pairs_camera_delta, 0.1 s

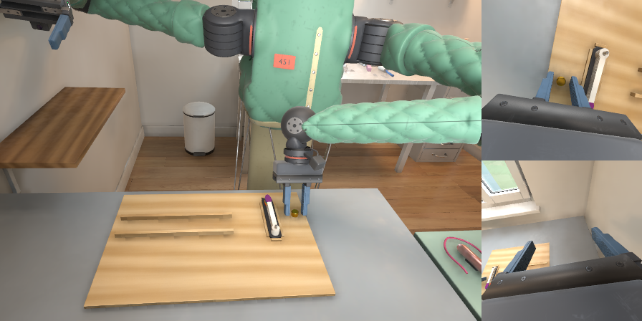R -392 -219 538, 2 85 -52, -98 -8 -16, 110. L 135 122 754, -2 99 17, -99 0 -10, 32. Camera 526, 5 -84 -54

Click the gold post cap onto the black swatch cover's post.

R: position x=+0 y=+0 z=+0 | L: position x=+0 y=+0 z=+0 grip=-32
